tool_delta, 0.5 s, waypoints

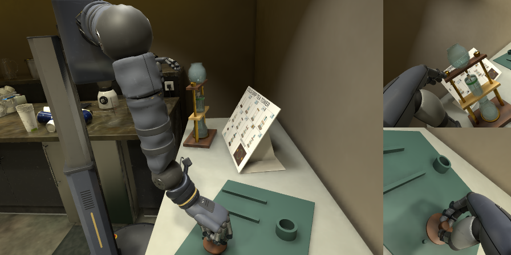R 26 493 445, 0 100 0, 97 0 -25, 10, tips 15 33 124, 24 59 125, 6 57 125, -9 40 61, -21 40 55. L -139 192 1297, 39 83 -40, -74 54 39, 96, tips 15 12 123, 21 -106 124, 4 -106 125, -13 -107 122, -28 -104 102. Camera 1383, -3 37 93, 100 7 0

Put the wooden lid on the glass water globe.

R543500453499499496490t502517494i499491497m500492496r499501497l500501497 L500500500
